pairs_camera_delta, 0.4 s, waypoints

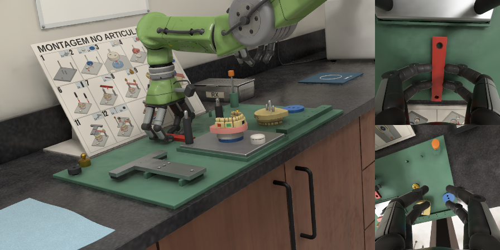R 174 -172 1290, 12 96 25, 83 -24 51, 33, tips 19 -24 147, 18 25 146, -18 25 146, -18 -25 146. L -38 35 1176, 12 96 25, -66 27 -70, 20, tips 18 19 130, 18 -17 130, -18 -17 130, -18 18 130. Base. Camera 327, -13 -96 -25

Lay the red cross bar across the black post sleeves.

R: position x=+0 y=+0 z=+0 grip=-1 thumb thumb_x=+0 thumb_y=+0 thumb_z=+0 index index_x=+0 index_y=+0 index_z=+0 middle middle_x=+0 middle_y=+0 middle_z=+0 ring ring_x=+0 ring_y=+0 ring_z=+0 | L: position x=+0 y=-10 z=-3 rotation rx=-0.4 ry=+0.3 rz=-0.1 grip=-16 thumb thumb_x=+0 thumb_y=-2 thumb_z=-1 index index_x=+0 index_y=+4 index_z=-2 middle middle_x=+0 middle_y=+6 middle_z=-3 ring ring_x=+0 ring_y=-6 ring_z=-2 | base forward=+0 left=+0 turn_left=+0.0
